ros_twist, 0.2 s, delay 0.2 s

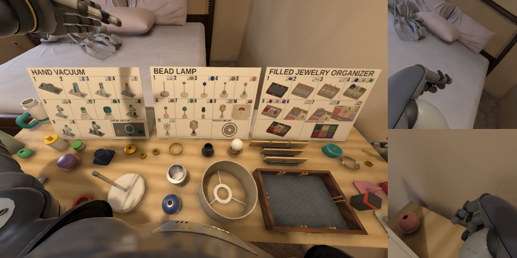R 502 -661 91, 67 33 -67, 44 -90 0, 41, tips 15 8 125, 15 86 126, 6 43 74, -10 40 66, -21 39 60. L 474 279 433, 73 -57 -37, -62 -78 -3, 96, tips 15 12 123, 21 -106 124, 4 -106 125, -13 -107 122, -28 -104 102. Base. Camera 124 12 508, 60 10 -79, 16 -99 0

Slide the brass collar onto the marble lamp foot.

right_twist: {linear: {x: 0.132, y: -0.010, z: -0.031}, angular: {x: 0.00, y: 0.00, z: -0.07}}
right_gripper: {position: 0.041}
right_thumb: {thumb_x: 0.000, thumb_y: 0.000, thumb_z: 0.000}
right_index: {index_x: 0.000, index_y: 0.000, index_z: 0.000}
right_middle: {middle_x: 0.000, middle_y: 0.000, middle_z: 0.000}
right_ring: {ring_x: 0.000, ring_y: 0.000, ring_z: 0.000}
right_little: {little_x: 0.000, little_y: 0.000, little_z: 0.000}
left_twist: {linear: {x: 0.000, y: 0.000, z: 0.000}, angular: {x: 0.00, y: 0.00, z: 0.00}}
left_gripper: {position: 0.096}
left_thumb: {thumb_x: 0.000, thumb_y: 0.000, thumb_z: 0.000}
left_index: {index_x: 0.000, index_y: 0.000, index_z: 0.000}
left_middle: {middle_x: 0.000, middle_y: 0.000, middle_z: 0.000}
left_ring: {ring_x: 0.000, ring_y: 0.000, ring_z: 0.000}
left_little: {little_x: 0.000, little_y: 0.000, little_z: 0.000}
cmd_vel: {linear: {x: 0.000, y: 0.000}, angular: {z: 0.00}}
